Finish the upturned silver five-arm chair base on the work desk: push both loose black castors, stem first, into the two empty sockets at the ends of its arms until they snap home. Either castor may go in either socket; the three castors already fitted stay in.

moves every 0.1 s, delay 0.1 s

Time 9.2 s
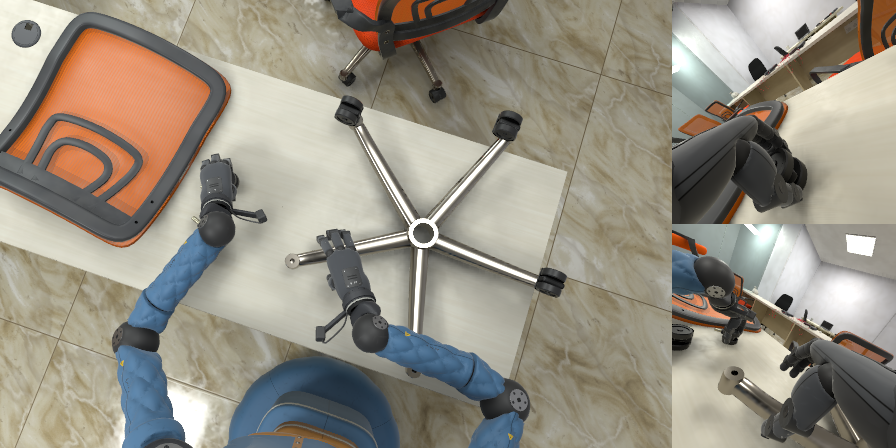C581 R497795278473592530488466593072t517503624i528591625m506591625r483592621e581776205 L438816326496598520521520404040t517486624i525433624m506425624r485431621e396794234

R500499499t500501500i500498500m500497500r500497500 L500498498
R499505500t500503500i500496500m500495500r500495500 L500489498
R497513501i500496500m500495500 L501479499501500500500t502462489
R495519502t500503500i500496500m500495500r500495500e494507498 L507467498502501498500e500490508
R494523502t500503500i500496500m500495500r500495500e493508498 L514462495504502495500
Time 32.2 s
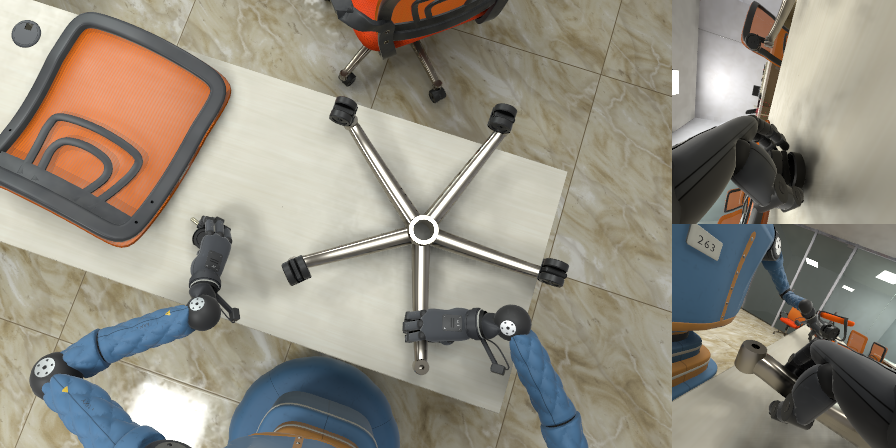C581 R546813236464592483407466517019t517526624i525562625m506560625r486563621e612777172 L427817290454579540452517414054t517489624i527419625m506418625r485421621e365775219

Rt500505500i499494500m500494500r500501500 Li500505500r500505500
Rt500505500i500499500m500494500 Li500505500r500506500
Rt500505500m500495500 Li499506500r501506500
Rt500506498i500494498m500498498r500499500 Li499506500r501506500
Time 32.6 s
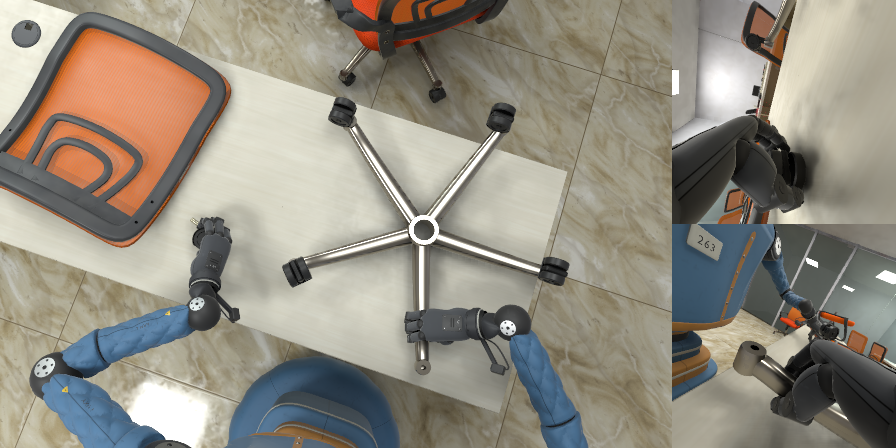C581 R546813236464592483407467517009t517531624i525559625m506553625r486564621e612777172 L427817290454579541452517414052t517490624i526424625m506418625r485428621e365775219

Rt502519493i499486495m500496496r500497499 Lt500493499i500504499m500502499r500499500
Rt503530487i498480492m500492495r500495498 Lt501478498i499510498m500506499
Rt504531486i498480491m500492496r500495499 Lt502465493i499516496m500510498
Rt503527488 Lt503463491i498520494m500510498
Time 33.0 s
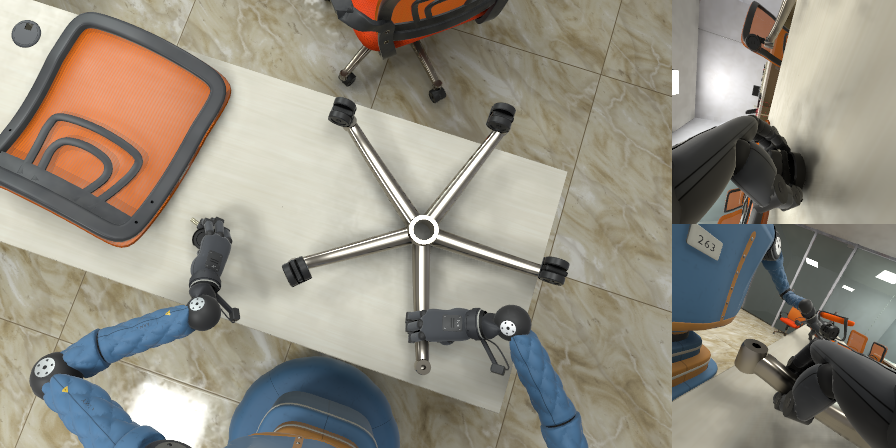C581 R546813235464592483407466517000t517543619i524552623m506548622r486560620e612777172 L427818290454579540452517414047t516486624i526425625m506420624r485428621e365775219

Rt503519491i499483492r500498500 Lt504463490i498524494m500513498r500501500
Rt503519491i499482492m500494498r500498500 Lr500503500
Rt504520491
Rt504521490i498482491m500493497r500498500 L500497499i498524493m500514497
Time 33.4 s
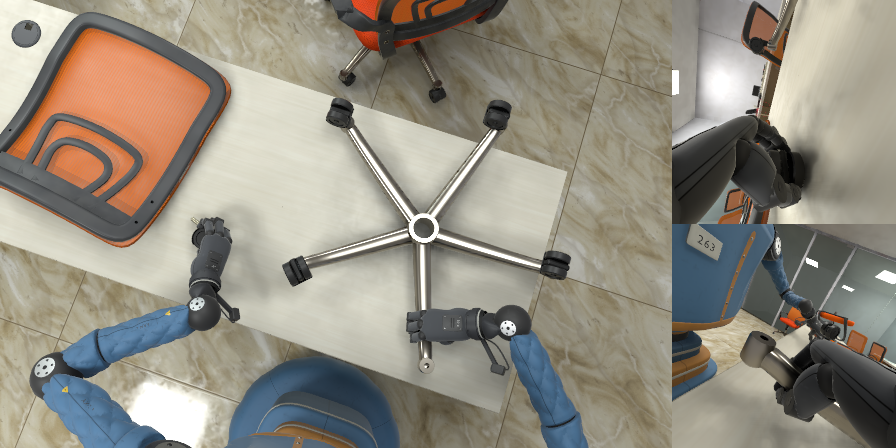C581 R546813236464592483407466517000t517543620i524551623m506548622r486557620e612777172 L427817290454579541452517414046t516485624i526426625m506420625r485429622e365775219

R500499499t504522490i498481491r500498499 L500489499t505463489r500506498
R500500499r500498499 L501477499
R499501499m500494497 L504466496499500498500
R499501499t504523489 L510460492497500496500
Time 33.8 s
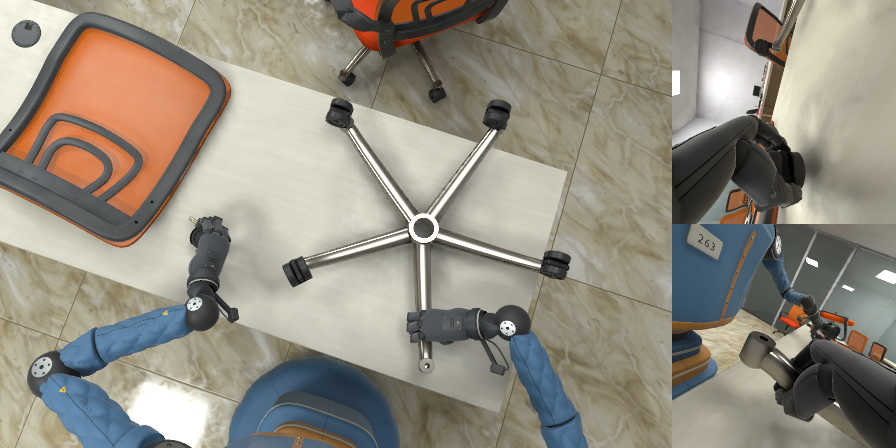C581 R546813235464592483407467517000t517542620i524551623m506547622r487555619e612777172 L428811290455580540452517414045t517486624i526426625m506421624r485431621e365773220

R499501499m500494497 L520459487494501493500
R499501499 L530461481492501489500e514502519
R498502498 L533462478491501487500e519505523
R498502498e500499503 L534463478491502487500
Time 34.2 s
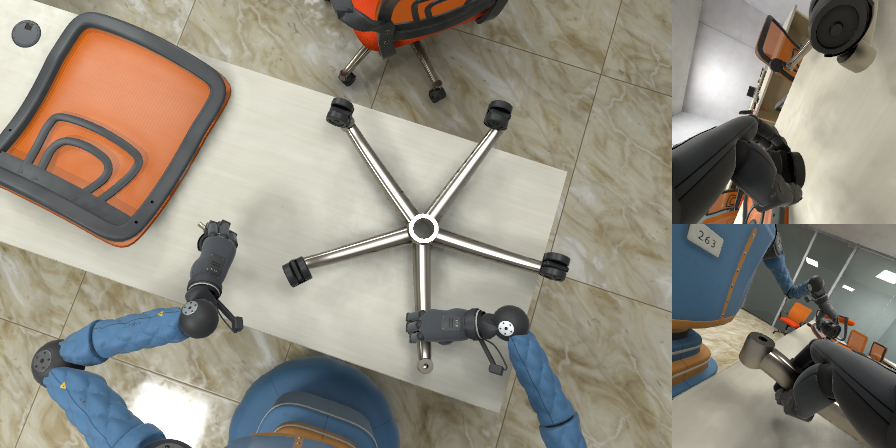C581 R545815235464592483407467517000t517542620i524551623m506546622r487555619e612778172 L440792282469590531454514413045t517486624i526426625m506421624r485431621e370772228

R499502498 L535465478490502487500
R499500499 L536466477490501486500e531502529
R499500499i498481491 L537470476490502486500e525489528
R499500499 L538474475489502485500e520481525
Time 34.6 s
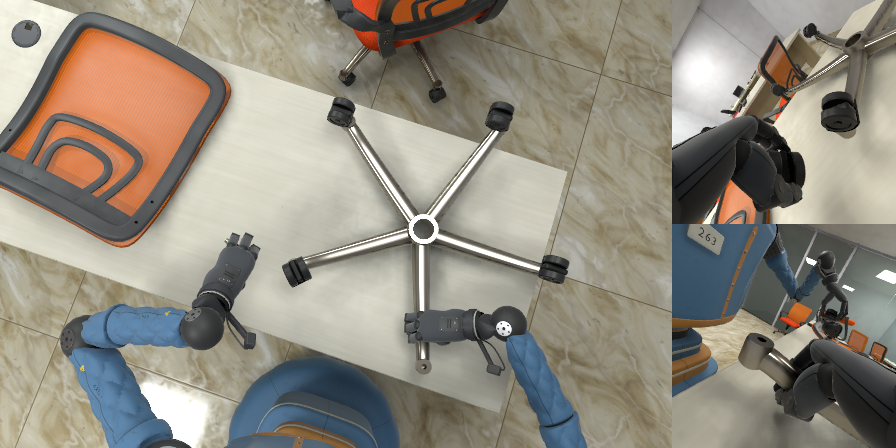C581 R544816235464592483407466517000t517542620i524551623m506546622r487555619e612778172 L456779272489598517453510412045t517486624i526426625m506421624r485431621e382771240

L539479475489502485500e517479521
Rt504524489i498480490 L539482475489502485500e518483518
Rm500494497 L539484475488502485500e518488516
L539486475488502484500r500503500e521496514
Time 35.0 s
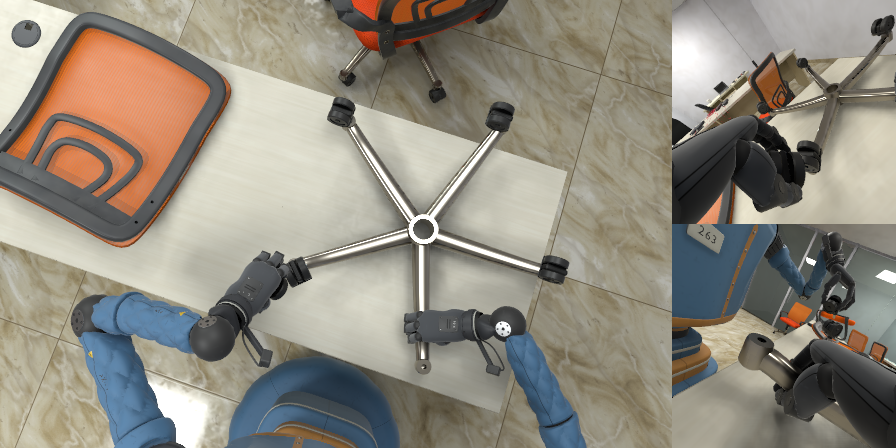C581 R544816235464592483407466517000t517542621i524550624m506546623r487555619e612778172 L474771260511599500452505412045t517485624i526426625m506421624r485431621e390764248

L539486475489501484500
L539487475489502485500
L538488475489502485500t504462489r500500499
L538490475489502485500
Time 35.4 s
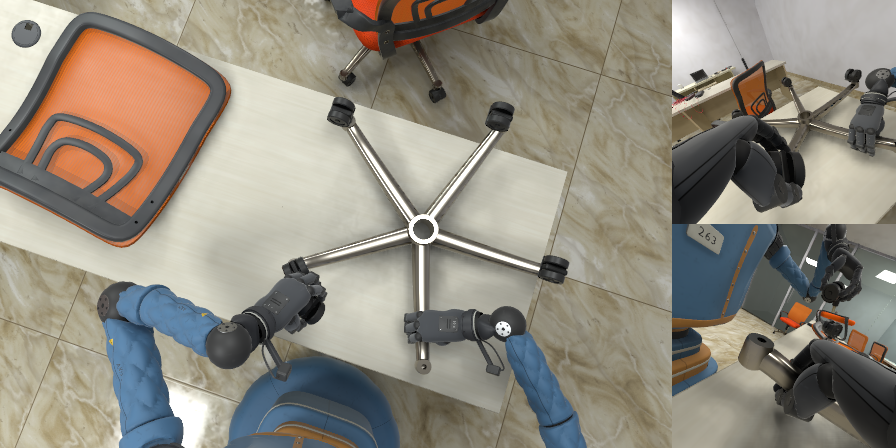C581 R544816235464592483407466517000t517542621i524550624m506546623r487555619e612778172 L493765249533593482451501413045t517485624i526426625m506421624r485431621e403767253

L539492475489502485500r500501500
L539495475489502484500r500503500
L538499475489502484500
L538504474489502485500
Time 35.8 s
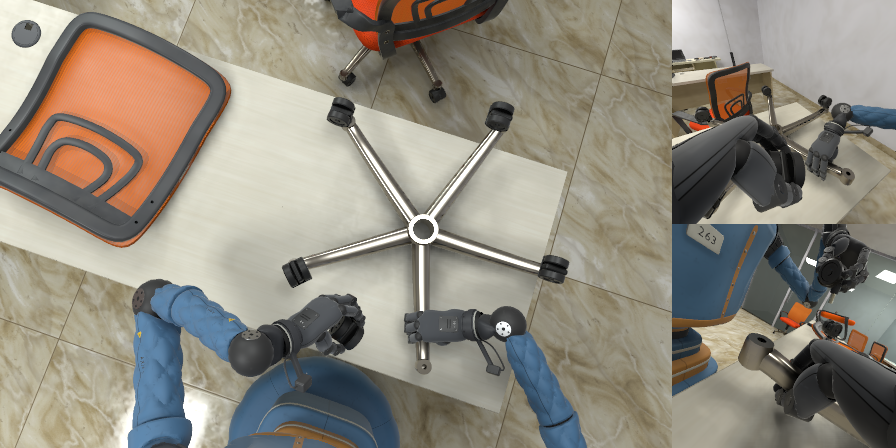C581 R544816235464592483407466517000t517541621i524550624m506546623r487555619e612778172 L511763237552578466448498415045t517485624i526426625m506421624r485430621e416776253

L539509474489501485500
L539512475489501485500
L539514475490502485500
L537517475490502485500
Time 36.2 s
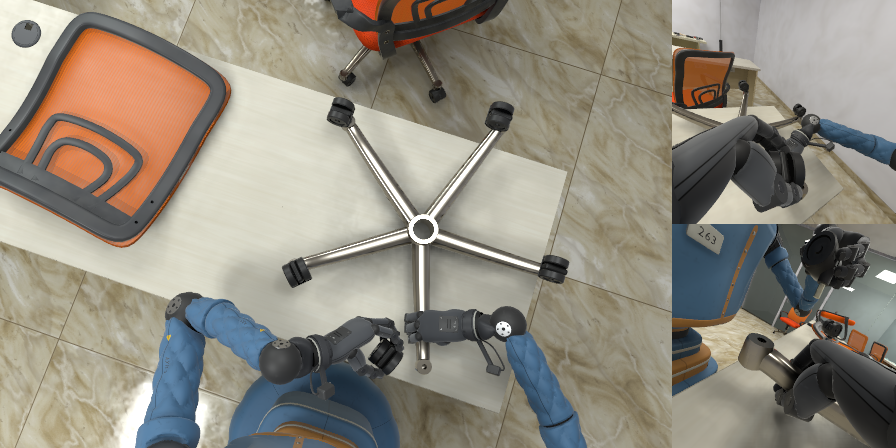C581 R544816235464592483407466517000t517541621i524550624m506546623r487555619e612778172 L527767227565561454445495416045t517485624i526426625m506421624r485430621e425787248

L530521479492501488500
L522523484495500493500
L514522489498500497500
L508519493
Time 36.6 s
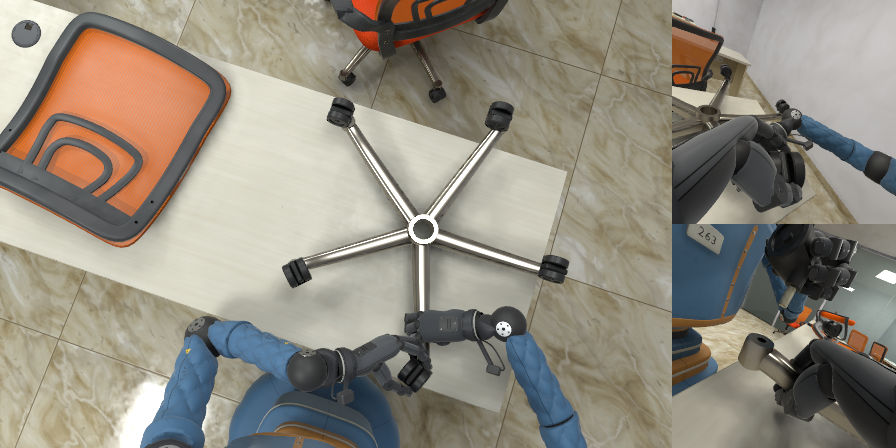C581 R544816235464592483407466517000t517541621i524550624m506546623r487555619e612778172 L539776218572545447443495418045t517485624i526426625m506421624r485430621e431802235

L503511497
hold
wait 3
L498499500
R498498500 L497499500
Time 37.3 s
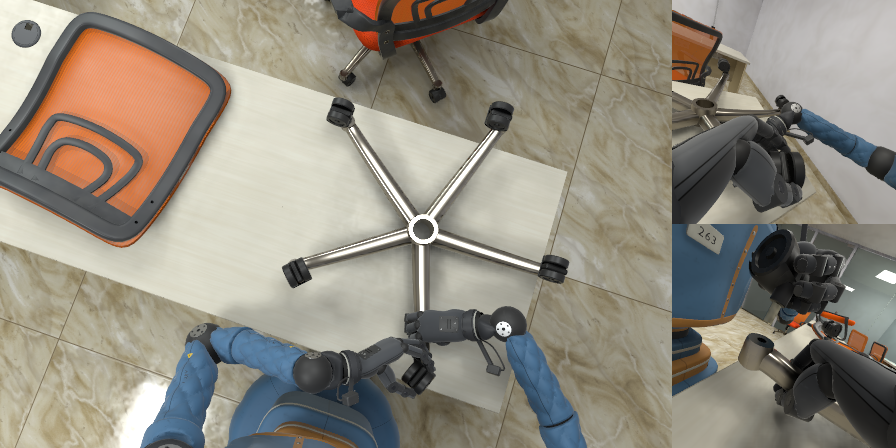C581 R544816235464592483407466517000t517541621i524550624m506546623r487555619e612778172 L541780217572545447443495418045t517485624i526426625m506421624r485430621e430805232

hold
R499498500
hold
hold
Rt503524489i498479489m500494496
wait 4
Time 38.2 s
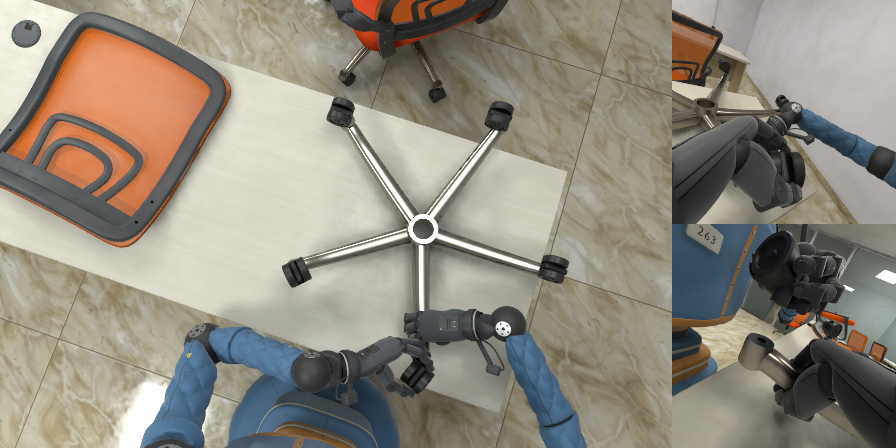C581 R544816235464592483407466517000t517541621i524550623m506546622r487555619e612778172 L541780218572545447443495418045t517485624i526426625m506421624r485430621e430805232

L501502498504499500500
L502505497507498501500
L501505498
L500504499e497498501
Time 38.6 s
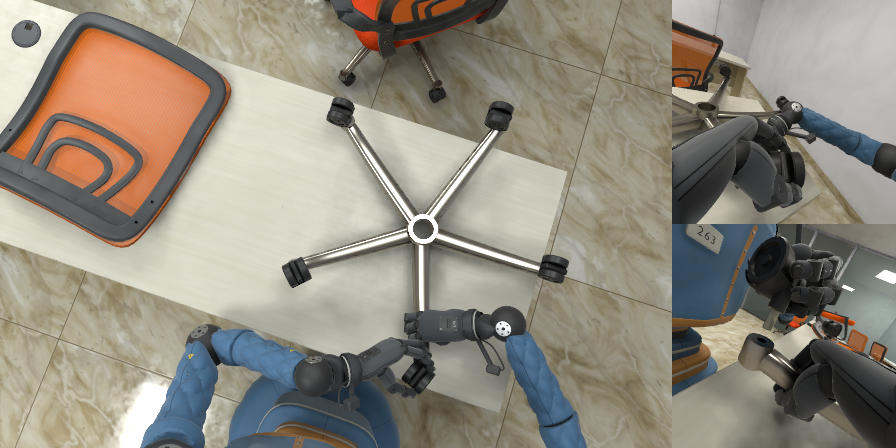C581 R544816235464592483407466517000t517541621i524550623m506546622r487555619e612778172 L541783217573549452445499417045t517485624i526426625m506421624r485430621e430806231

L499504499e496498501
L499503499
L499502500
hold
